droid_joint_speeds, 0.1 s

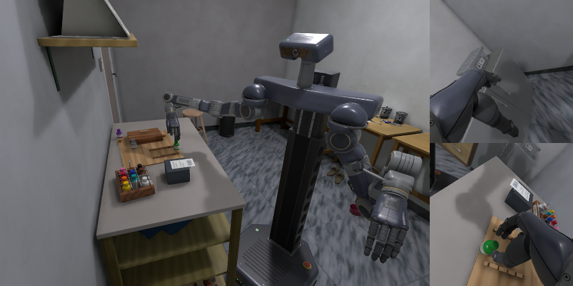R joints 94 76 -63 40 94 -114 -115, 244 -636 90, 0 0 -100, 42 91 0, 32, tips 15 24 125, 24 70 126, 6 71 126, -10 40 66, -21 39 60. L joints 99 37 -42 129 56 -99 -5, 341 418 172, 20 4 -98, -96 -17 -20, 96, tips 15 12 123, 21 -106 124, 4 -106 125, -13 -107 122, -28 -104 102. Torso joints 520. Base. Camera 975 439 680, -63 -64 -44, -72 69 3

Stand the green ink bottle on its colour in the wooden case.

[-0.02, -0.11, -0.03, -0.07, -0.09, 0.10, -0.11, 0.76, 0.000, 0.033, 0.000, 0.000, -0.044, 0.000, 0.000, -0.032, 0.000, 0.000, 0.000, 0.000, 0.000, 0.000, 0.000, 0.00, 0.00, 0.00, 0.00, 0.00, 0.00, 0.00, 0.00, 0.000, 0.000, 0.000, 0.000, 0.000, 0.000, 0.000, 0.000, 0.000, 0.000, 0.000, 0.000, 0.000, 0.000, 0.000, 0.000, 0.000, 0.000, 0.00]
